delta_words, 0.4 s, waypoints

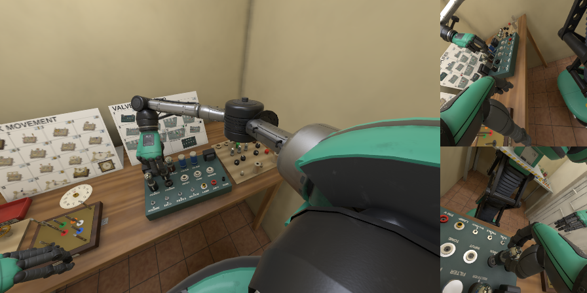R -208 423 345, 1 100 -1, 18 -1 -98, 20, tips 14 29 124, 24 63 125, 6 64 125, -10 43 56, -22 42 51. L -379 427 17, 0 100 0, -62 0 -79, 96, tips 15 12 123, 21 -106 124, 4 -106 125, -13 -107 122, -28 -104 102. Base. Head -37 42. Camera 589, 1 68 73, 100 -1 0

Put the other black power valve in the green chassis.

R down 22 ccw 1 close 15t501519494i499490497m500488495r500500500l501500500 L right 1 B500500500
